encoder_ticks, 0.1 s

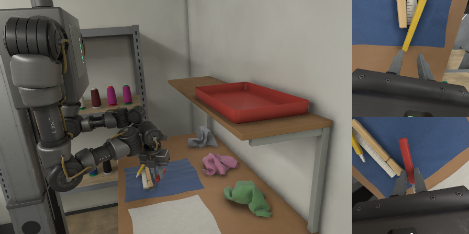R joints -6 -5 -27 106 11 -92 -47, 362 -52 67, 10 20 -97, 88 -48 -1, 17. L joints -13 -1 -8 114 -16 -102 -82, 318 185 58, 0 0 -100, -97 26 0, 32. Torso joints 945. Base. Camera 258 -959 592, 20 93 -30, 97 -23 -7
1976,1988,1745,3256,2173,997,1514,17,1904,2032,1952,3344,1868,886,1119,32,945,0,0,2048

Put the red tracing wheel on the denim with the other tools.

1987,2000,1708,3254,2278,994,1451,12,1904,2032,1952,3345,1868,885,1119,32,944,0,0,2048
